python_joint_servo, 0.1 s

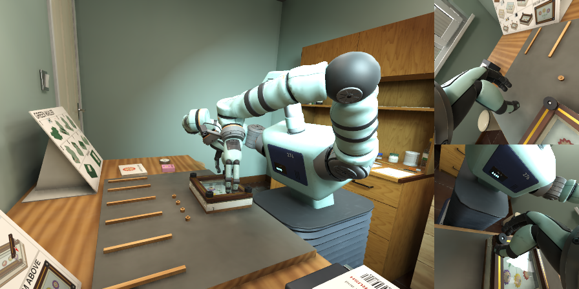R joints 108 56 -63 112 -76 97 87, 399 -48 897, 0 0 -100, -81 58 0, 33, tips 12 17 104, 20 62 105, 6 62 105. L joints 151 57 -109 114 -120 127 -79, 499 160 934, -1 0 -100, -32 -95 0, 33, tips 13 -17 104, 20 -62 105, 5 -62 105. Torso joints 84. Base. Camera 749 594 1131, -43 -88 -19, -90 43 5
right.servo_j([1.888, 0.986, -1.106, 1.961, -1.318, 1.690, 1.519])
right.gripper.move(0.033)
right.move_thumb(0.012, 0.017, 0.104)
right.move_index(0.020, 0.062, 0.105)
right.move_middle(0.006, 0.062, 0.105)
left.servo_j([2.636, 0.990, -1.898, 1.986, -2.089, 2.217, -1.381])
left.gripper.move(0.033)
left.move_thumb(0.013, -0.017, 0.104)
left.move_index(0.020, -0.062, 0.105)
left.move_middle(0.005, -0.062, 0.105)
torso.move(0.084)
base.move(0.000, 0.000, 0.000)

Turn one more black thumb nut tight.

right.servo_j([1.903, 0.980, -1.104, 1.947, -1.311, 1.714, 1.497])
right.move_middle(0.006, 0.063, 0.106)
left.servo_j([2.610, 0.905, -1.918, 1.845, -2.030, 2.338, -1.248])
left.move_thumb(0.013, -0.016, 0.104)
